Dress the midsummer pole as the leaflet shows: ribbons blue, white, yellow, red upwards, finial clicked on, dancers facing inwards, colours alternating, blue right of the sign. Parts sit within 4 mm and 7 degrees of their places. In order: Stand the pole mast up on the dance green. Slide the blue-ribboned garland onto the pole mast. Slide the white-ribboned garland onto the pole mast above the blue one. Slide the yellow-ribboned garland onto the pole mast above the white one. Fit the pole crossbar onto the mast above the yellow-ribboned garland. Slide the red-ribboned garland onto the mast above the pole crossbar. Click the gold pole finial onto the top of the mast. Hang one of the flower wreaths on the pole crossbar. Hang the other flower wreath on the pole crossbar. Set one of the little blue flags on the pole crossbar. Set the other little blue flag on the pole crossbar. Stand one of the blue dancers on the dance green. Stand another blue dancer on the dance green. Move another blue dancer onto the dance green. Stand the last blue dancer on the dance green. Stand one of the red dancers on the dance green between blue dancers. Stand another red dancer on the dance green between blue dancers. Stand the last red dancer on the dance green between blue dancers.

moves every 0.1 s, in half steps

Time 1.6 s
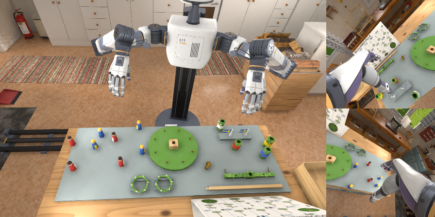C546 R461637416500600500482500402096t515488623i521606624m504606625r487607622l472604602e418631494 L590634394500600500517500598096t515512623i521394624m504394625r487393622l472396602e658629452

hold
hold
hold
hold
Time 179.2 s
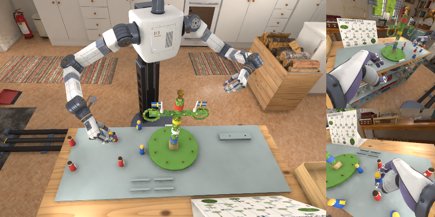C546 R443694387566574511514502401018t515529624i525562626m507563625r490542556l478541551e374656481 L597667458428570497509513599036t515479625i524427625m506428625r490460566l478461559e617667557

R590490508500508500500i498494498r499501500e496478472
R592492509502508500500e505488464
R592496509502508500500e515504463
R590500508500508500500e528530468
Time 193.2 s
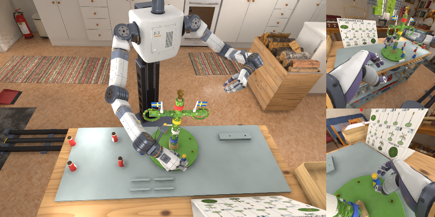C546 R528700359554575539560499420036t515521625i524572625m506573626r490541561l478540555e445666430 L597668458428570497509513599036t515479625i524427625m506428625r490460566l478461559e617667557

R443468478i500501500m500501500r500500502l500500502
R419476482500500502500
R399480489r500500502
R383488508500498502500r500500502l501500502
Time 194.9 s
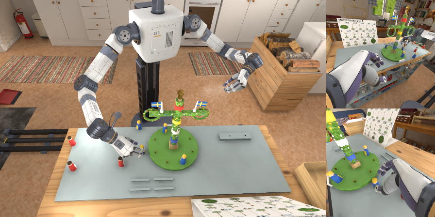C546 R477699374550578539561501421038t515521625i524573625m506573626r490540566l478539559e401665447 L597668458428570497509513599036t515479625i524427625m506428625r490460566l478461559e617667557

R504512500
R506524502
R510536507
R509540509498500500500
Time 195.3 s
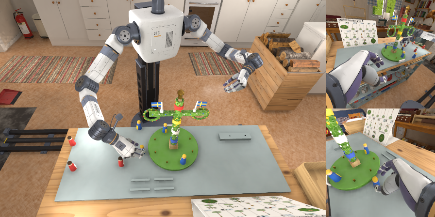C546 R478703375549578539561501421038t515521625i524573625m506573626r490540566l478539559e402667448 L597668458428570497509513599036t515479625i524427625m506428625r490460566l478461559e617667557

R511538509
R511528509t500506500i500495500m500494500
R508516507
R504506502t500506500i500495500m500494500
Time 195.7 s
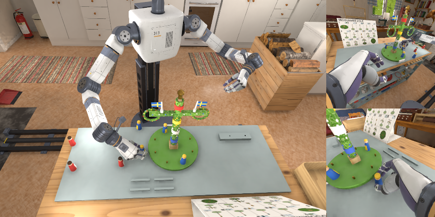C546 R480709377550578538561500421030t515525625i524569625m506569626r490540566l478539559e404669449 L597668458428570497509513599036t515479625i524427625m506428625r490460566l478461559e617667557

Rt500505500i500495500m500494500
Rt500505500i500495500m500494500
Rt500505500i500495500m500494500
Rt500500499i500495500m500499499
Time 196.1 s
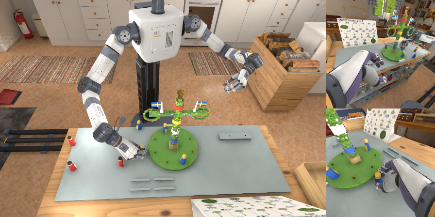C546 R480710377550578538561500421021t515529625i524564626m506564626r490540566l478539559e404670449 L597668458428570497509513599036t515479625i524427625m506428625r490460566l478461559e617667557

Rt500500499i500497500
Rt501507498i499498499m500496498
Rt501513497i499498498m500494498r500500497l501500498
Rt501510498i499499499m500495499
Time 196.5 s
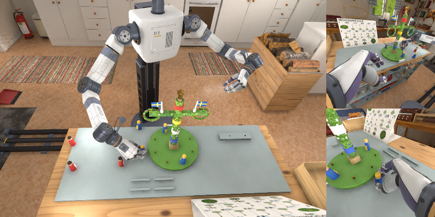C546 R480710377549578538561500421019t515529624i524563625m506563625r490540566l478539559e404670449 L597668458428570497509513599036t515479625i524427625m506428625r490460566l478461559e617667557

Rt501510498i500497499l501501497
Ri499496499r500500497
R500496500t500509498m500495498l501500498
R500478500r500500497l500500498
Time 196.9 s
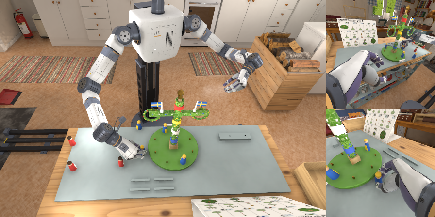C546 R480709377549578538561500421019t515530624i523564625m507563626r490540562l479540556e404669449 L597668458428570497509513599036t515479625i524427625m506428625r490460566l478461559e617667557

R502458500t500508498i500496499r500500497l500500498
R508450499500494500500l500500498
R520456495498486500500r500501498l500501498
R545468491498474500500
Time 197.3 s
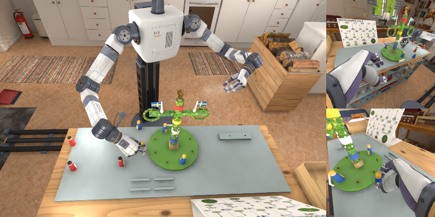C546 R482700376548578540565499424018t515530625i524563625m507563625r490540559l478540553e404667446 L597667458428570497509513599036t515479625i524427625m506428625r490460566l478461559e617667557

R567480489496462500500
R573486487496458500500r500501499
R563492488496462502500
R536506495496476502500
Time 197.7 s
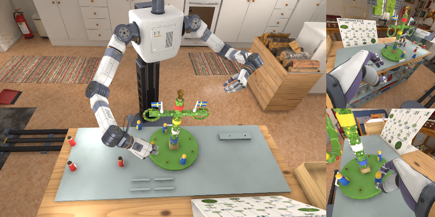C546 R495697374535579550583498444018t515530625i524563625m507563625r490541558l478541552e421665435 L597668458428570498509513599036t515479625i524427625m506428625r490460566l478461559e617667557

R514520499498490500500t500509498m499494498r500501499l500500499
R502518500
R500506500
hold
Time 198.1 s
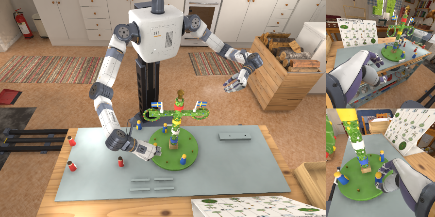C546 R497700374533580550586497448018t515530625i524563625m506563625r490542557l478541552e425665434 L597667458428570497509513599036t515479625i524427625m506428625r490460566l478461559e617667557

hold
R500502500
R498506500498500502500
R498508500494500506500
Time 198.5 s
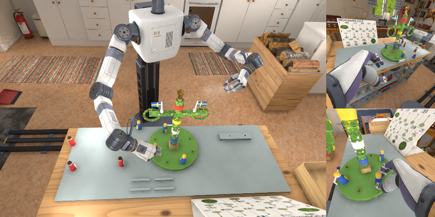C546 R497700374532580550586498448018t515530625i524563625m506563625r490542557l478541552e424665434 L597668458428570497509513599036t515479625i524427625m506428625r490460566l478461559e617667557

R500510500
R500510500
R500512500
R500512500
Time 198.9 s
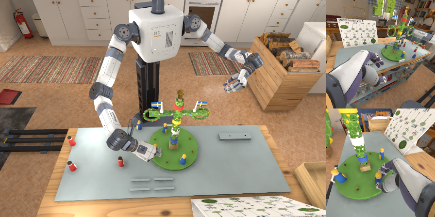C546 R497703374531582548586498448018t515530625i524563625m506563625r490542557l478541552e424666434 L597668458428570497509513599036t515479625i524427625m506428625r490460566l478461559e617667557

R500512500
R500510500
hold
hold
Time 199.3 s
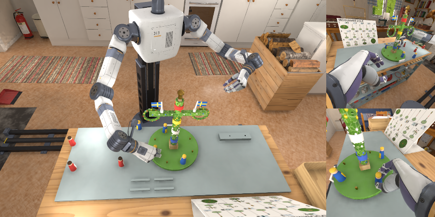C546 R497705374531582548586498448018t515530625i524563625m506563625r490542557l478541552e425666434 L597668458428570497509513599036t515479625i524427625m506428625r490460566l478461559e617667557

hold
R500500500500500502500t499505499i500498500m500497499
Rt500501500i500499500m500499500
Rt500498500i500502500m500502500
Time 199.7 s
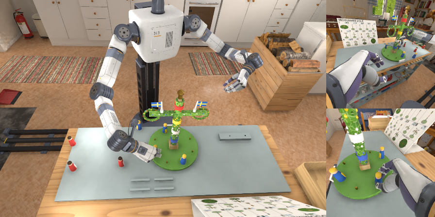C546 R497704374530582548586499448020t515529625i524563625m506563626r490542557l478541552e425666434 L597668458428570497509513599036t515479625i524427625m506428625r490460566l478461559e617667557

Rt500496500i500504500m500504500
Rt500491500i500510500m500510500r500499502l500500501
R498498498t500493500i500508500m500509500r500498503
R493480489i500505500m500505500r500499506l501498505
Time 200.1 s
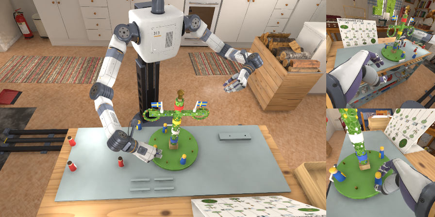C546 R497704374530582548586499448036t515521625i524572625m506572626r490541559l478541553e425666434 L597668458428570497509513599036t515479625i524427625m506428625r490460566l478461559e617667557

R487460479498502498500r500499505l500499504
R484440475492510497500l500499502e472478496
R483432481484520497500i499501500m500501500r500500502l500500502
R476436498480524497500r500500502
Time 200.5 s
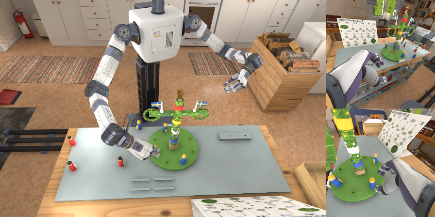C546 R493692369536585538580493440038t515521625i524573625m506573626r490540564l478540557e419662434 L597668458428570497509513599036t515479625i524427625m506428625r490460566l478461559e617667557

R467448520480524497500r500500502
R450464553480520499500r500500502l501500502
R436476578482516503500
R436488588484510505500
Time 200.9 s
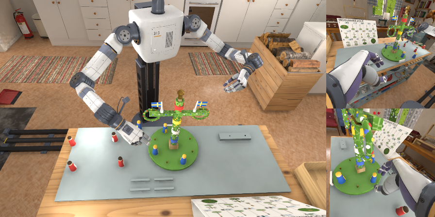C546 R482685380539590520571484431038t515520625i523574625m506573626r490540566l479539559e397660446 L597668458428570497509513599036t515479625i524427625m506428625r490460566l478461559e617667557

R440494586488506505500l500500501e389426572
R448500578490504505500
R461504567492502505500
R474508560494502506500e455440539
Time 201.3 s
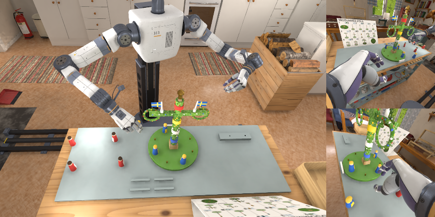C546 R472685396536593511570481431038t515520625i523574625m506573626r490540566l479539559e378644460 L597668458428570497509513599036t515479625i524427625m506428625r490460566l478461559e617667557

R478506557494500506500e467474546
R480508559491500507500e478514557
R489518569489498513500e486530557
R502530578489496519500e491526545
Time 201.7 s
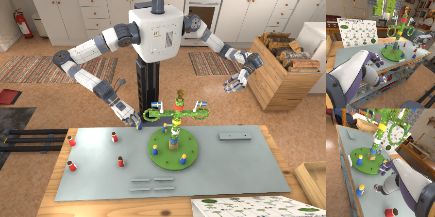C546 R469688409529596504572481433038t515520625i523574625m506573626r490540566l479539559e372644471 L597667458428570497509513599036t515479625i524427625m506428625r490460566l478461559e617667557

R513534567489494519500
R517534547491496515500
R514538525495496510500
R507538509
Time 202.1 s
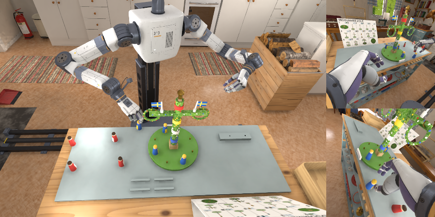C546 R472695418519598500575485436038t515520625i523574625m506573626r490540566l479539559e372647474 L597668458428570497509513599036t515479625i524427625m506428625r490460566l478461559e617667557

R502524500
hold
R500502500
hold
R500502500
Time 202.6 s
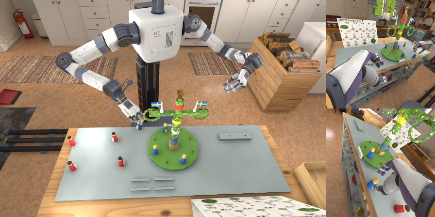C546 R472698418520598500575485436038t515520625i523574625m506573626r490540566l479539559e373648474 L597668458428570497509513599036t515479625i524427625m506428625r490460566l478461559e617667557

R500508500
R502518500
R502524500500502498500
R502528500
